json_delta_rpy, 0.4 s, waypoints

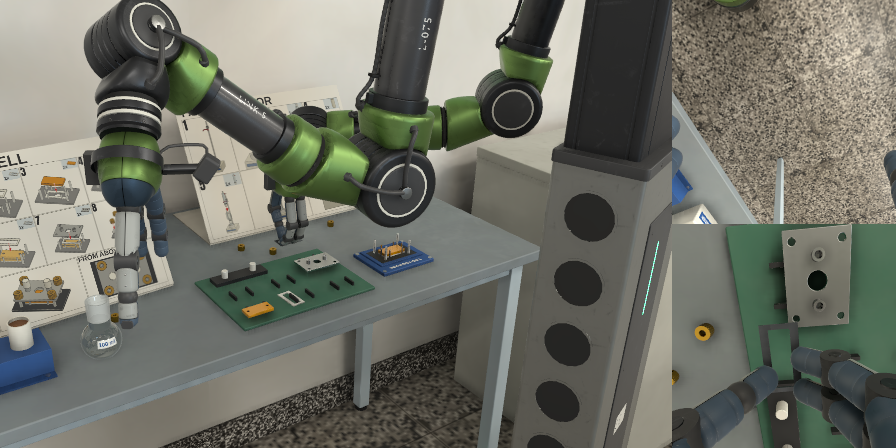R 489 -7 78, 3 1 -100, -95 32 -2, 8, tips 0 -13 145, 12 13 147, -12 13 147. L 190 569 321, 0 0 -100, -67 74 0, 126, tips 0 75 145, 12 -74 147, -12 -74 147. Base. Camera -371 996 681, 54 -74 -40, -80 -60 2

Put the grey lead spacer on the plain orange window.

{"right": {"position": {"x": -97.3, "y": -130.5, "z": 15.8}, "rotation": {"roll": 8.0, "pitch": -1.7, "yaw": 0.0}, "grip": 0.00, "thumb": {"thumb_x": 0.0, "thumb_y": 9.0, "thumb_z": -3.0}, "index": {"index_x": 0.0, "index_y": -7.1, "index_z": -3.4}, "middle": {"middle_x": 0.0, "middle_y": -7.2, "middle_z": -3.4}}, "left": {"position": {"x": -0.4, "y": -0.6, "z": 0.3}, "rotation": {"roll": 0.1, "pitch": -0.1, "yaw": 0.0}}, "base": {"forward": 0.0, "left": -0.1, "turn_left": 0.0}}
